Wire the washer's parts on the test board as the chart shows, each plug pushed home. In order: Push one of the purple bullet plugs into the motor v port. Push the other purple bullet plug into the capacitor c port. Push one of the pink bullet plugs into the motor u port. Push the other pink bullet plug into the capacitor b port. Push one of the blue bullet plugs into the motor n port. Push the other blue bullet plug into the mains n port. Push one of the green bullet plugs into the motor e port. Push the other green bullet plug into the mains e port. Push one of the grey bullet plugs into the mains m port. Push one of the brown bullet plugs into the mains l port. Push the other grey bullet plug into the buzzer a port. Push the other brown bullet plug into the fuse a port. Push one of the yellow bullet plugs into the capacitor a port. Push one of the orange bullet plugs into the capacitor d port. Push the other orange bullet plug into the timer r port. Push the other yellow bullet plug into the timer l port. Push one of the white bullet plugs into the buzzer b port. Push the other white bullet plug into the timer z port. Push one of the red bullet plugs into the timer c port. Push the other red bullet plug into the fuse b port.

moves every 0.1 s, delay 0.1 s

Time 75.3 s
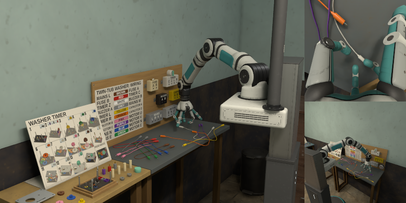C513 R547669840504600495432507573043t500471632i609465632m518524632r483524632l389464630e580542772

Rt500500499i503499497m499498500r501498500l499500499
R501499499t500499500m500499500r500500501
Rt500501500i502499498m499498500r501499500l501500501
Rt500499500i503499497m499499500r501500500l499500499
Rt500503500
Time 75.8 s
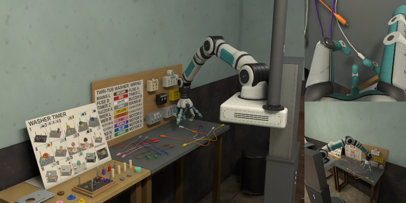C513 R547667840504600495432507573041t500470632i610464632m517522632r483523632l388464630e580540772

R499498497500499500500t500501500i502499498m499499500r501498500l499500500
R493495488501494500500t500503499i499500500m498497499r502496499l503501503
R485492477501489500500t500501500i502499498m500500501r499500500l500499500
R478492467500485500500t500501501i504499496m501501501r499501501l499500499
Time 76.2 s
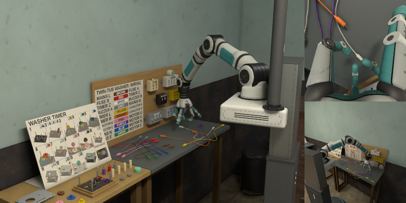C513 R544665835505600496426506567036t500473632i608465633m515521632r485520632l389464630e578536769

R474494461500482500500t500500501i504499496r499502501
R472496457500480500500i504499496
R471497456500479500500i503499498
R471499456500479500500i502499498
